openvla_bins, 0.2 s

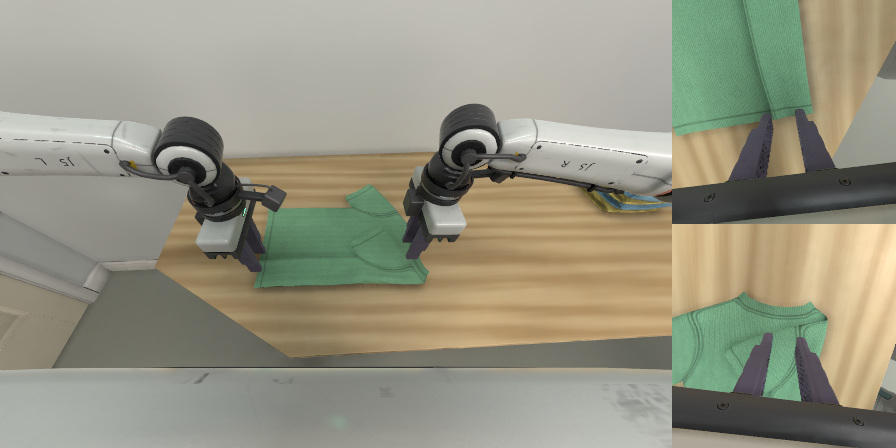R 162 48 484, 0 59 80, 1 80 -59, 30. L -165 71 467, 0 59 81, 0 81 -59, 30. Base. Head 0 54. Camera 1265, 0 -59 -81

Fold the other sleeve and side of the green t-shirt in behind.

121 99 147 128 128 128 60 127 108 140 128 128 128 60 128 128 128 128 128
